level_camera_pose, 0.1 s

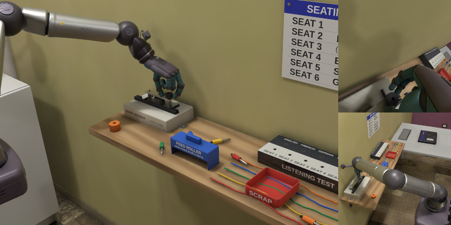R -47 603 1333, 1 100 0, 97 -1 -26, 30, tips 15 24 125, 24 69 125, 7 69 125, -10 40 66, -21 39 60. Base. Camera 701, -3 45 89, 100 8 0
R488651583501600500597499474030t500500500i500500500m500500500r500500500l500500500 B500500500

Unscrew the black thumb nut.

R488651583501600500597499474028t500503500i500498500m500498500
